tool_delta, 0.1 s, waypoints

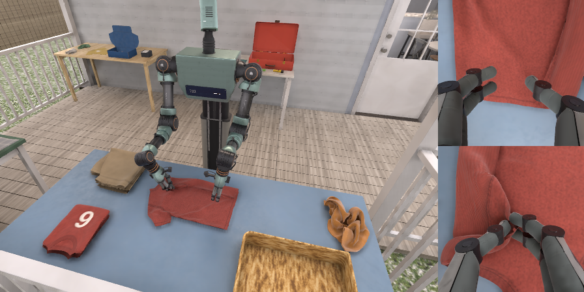R -253 937 898, 43 90 7, 3 6 -100, 0, tips 0 -8 147, 12 6 148, -12 6 148. L -2 888 796, -17 99 -2, 22 5 97, 38, tips 0 28 146, 12 -27 147, -12 -27 147. Base. Camera 1761, 1 59 81, 100 -1 0

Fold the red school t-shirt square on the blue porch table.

R501506501502500497500t500537474i500470482m500473483 L500500500500499500499t500501500i500500500m500500500 B500501500
